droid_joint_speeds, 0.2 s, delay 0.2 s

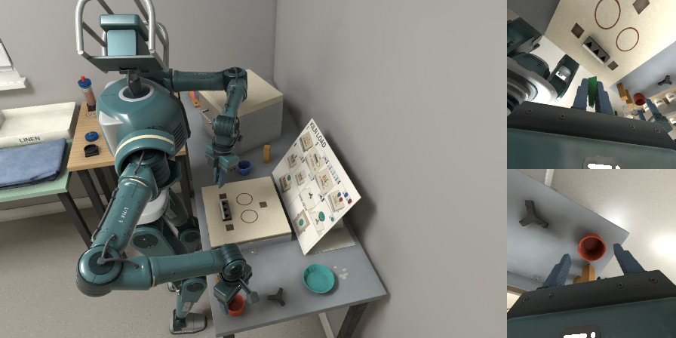R joints 92 113 -116 122 -104 70 -119, 225 -484 75, 1 0 -100, -76 -66 -1, 78. L joints 90 -8 -86 102 98 -85 -40, 238 -142 219, -16 -9 -98, 50 -86 0, 14. Torso joints 476. Base. Camera 176 -957 1038, 16 71 -69, 98 -21 0

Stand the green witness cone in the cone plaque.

[0.00, 0.01, 0.01, 0.01, 0.00, 0.01, 0.00, 0.29, -0.27, -0.16, -0.40, -0.36, -0.26, 0.32, -0.18, 0.91, -0.002, 0.000, 0.000, 0.00]
